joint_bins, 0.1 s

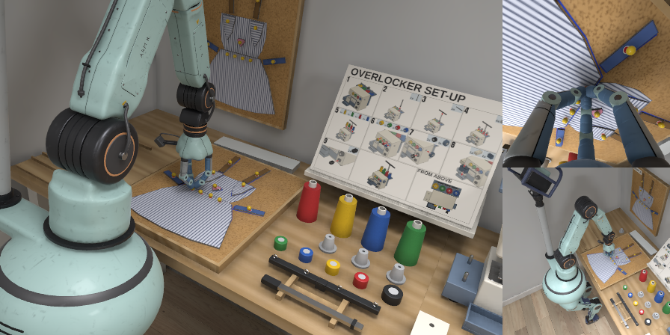R joints -5 20 135 -3 18 9, 317 28 26, -1 0 -100, 100 -3 -1, 0, tips 0 -7 146, 6 3 146, -7 4 146. Torso joints 262. Base. Camera -525 -574 668, 78 40 -49, 50 -86 9

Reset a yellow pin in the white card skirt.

131 124 127 130 133 117 12 128 124 128 131 130 128 125 129 128 128 128 128 128
